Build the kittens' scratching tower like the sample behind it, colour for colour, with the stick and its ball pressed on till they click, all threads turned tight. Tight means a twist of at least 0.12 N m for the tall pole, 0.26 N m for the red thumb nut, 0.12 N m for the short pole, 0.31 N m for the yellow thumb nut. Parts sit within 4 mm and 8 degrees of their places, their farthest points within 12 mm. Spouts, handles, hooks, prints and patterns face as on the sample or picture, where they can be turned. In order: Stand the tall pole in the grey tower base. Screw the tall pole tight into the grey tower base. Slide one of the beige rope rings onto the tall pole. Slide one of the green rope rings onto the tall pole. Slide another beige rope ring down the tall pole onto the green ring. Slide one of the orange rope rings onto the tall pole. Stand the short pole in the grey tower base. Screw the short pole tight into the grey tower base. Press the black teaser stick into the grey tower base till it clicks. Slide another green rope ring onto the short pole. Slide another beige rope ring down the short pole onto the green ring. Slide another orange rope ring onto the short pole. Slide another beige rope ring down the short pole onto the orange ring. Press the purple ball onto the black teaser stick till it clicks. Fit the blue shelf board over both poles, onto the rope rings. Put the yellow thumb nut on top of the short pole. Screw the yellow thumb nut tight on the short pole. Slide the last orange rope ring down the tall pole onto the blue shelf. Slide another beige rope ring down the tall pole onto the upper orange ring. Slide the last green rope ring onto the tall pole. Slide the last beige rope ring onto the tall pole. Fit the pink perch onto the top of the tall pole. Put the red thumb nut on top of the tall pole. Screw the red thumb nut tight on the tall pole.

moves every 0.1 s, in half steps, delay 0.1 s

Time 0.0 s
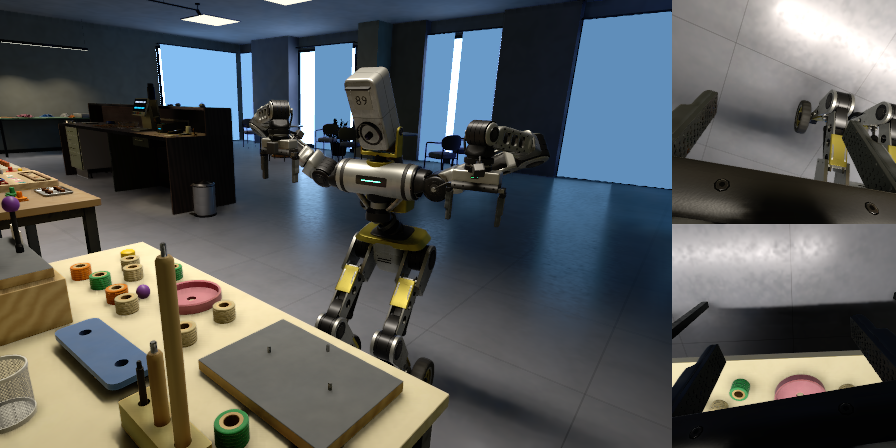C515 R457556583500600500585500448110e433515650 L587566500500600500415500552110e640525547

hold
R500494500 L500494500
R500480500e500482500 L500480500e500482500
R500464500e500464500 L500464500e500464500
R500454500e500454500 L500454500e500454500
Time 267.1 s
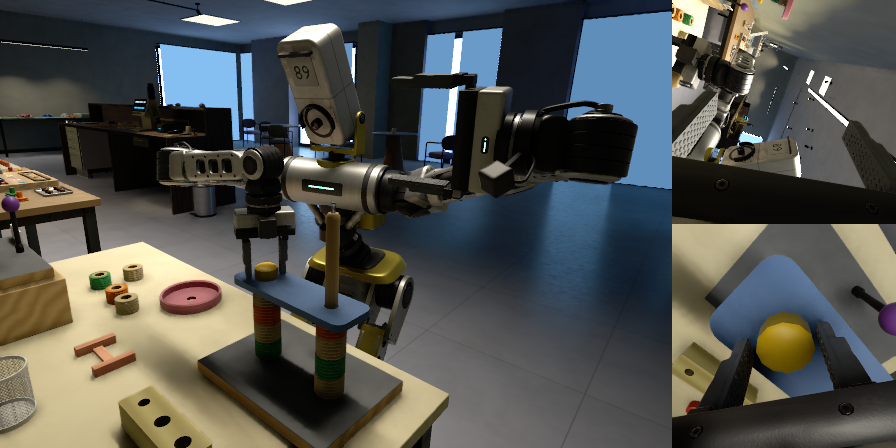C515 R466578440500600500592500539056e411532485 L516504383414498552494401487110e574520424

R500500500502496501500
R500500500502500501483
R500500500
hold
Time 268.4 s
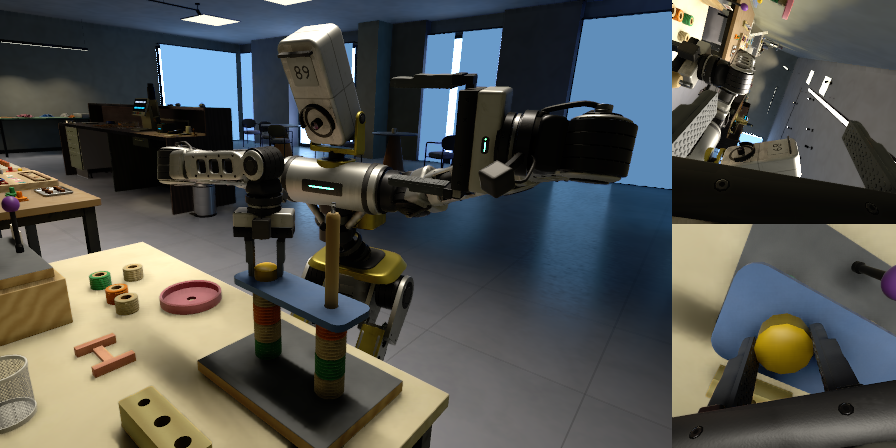C515 R466578440500600500599500488045e411532485 L516504383414498552494401487110e574520424

R498502499499614502500e498482506
R498502499499614502500
R498502499499612502500
R498502499499612502500
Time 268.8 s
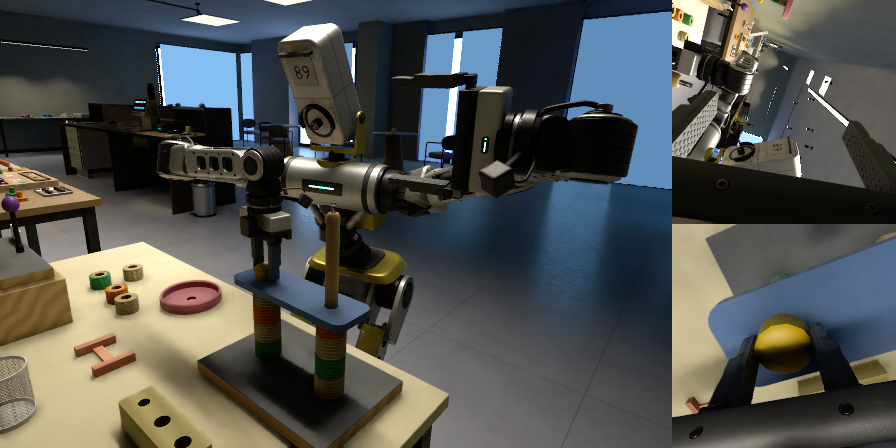C515 R466578440500600500549500413045e411528486 L516504383414498552494401487110e574520424

R498502499499612502500
R498502499500612500500
R498502499500612500500e503476507
R498502499500614500500
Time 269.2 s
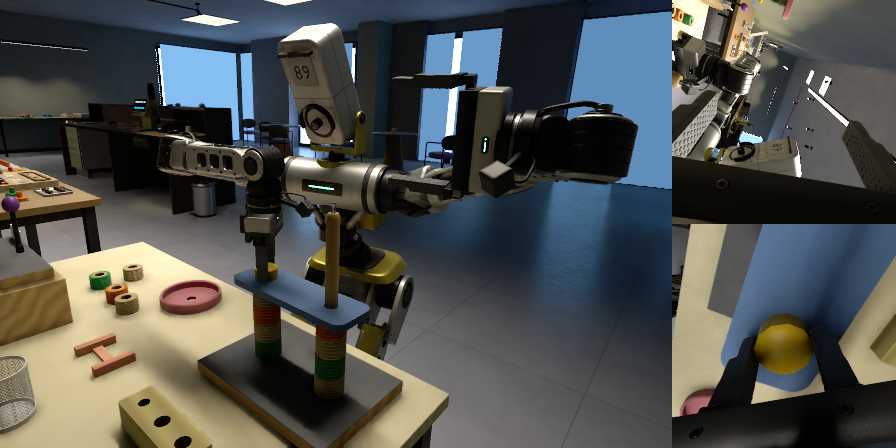C515 R466578440500600500481500402045e411526487 L516504383414498552494401487110e574520424

R498502499500616500500
R498502499499616502500
R498502499499616502500
R498502499497616501500
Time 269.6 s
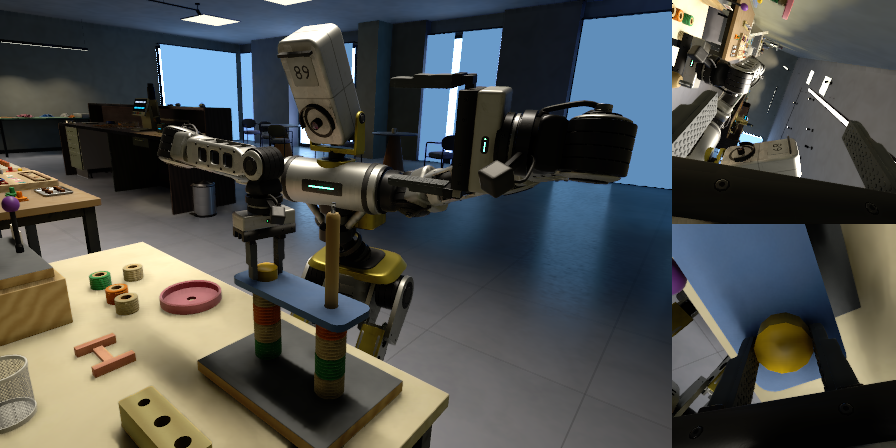C515 R466578440500600500415500447045e412521488 L516504383414498552494401487110e574520424

R498502499497616501500
R498502499500618500500
R499500497500620500500
R498500499500620500500e514468509
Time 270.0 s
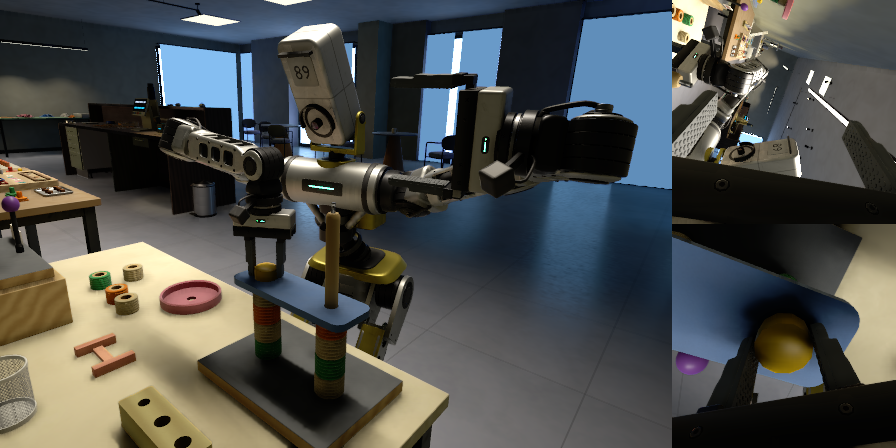C515 R466578440500600500403500526046e413517489 L516504383414498552494401487110e574520424

R498500499500618500500
R498500499499618502500
R500500500500618500500
R500500500500618500500
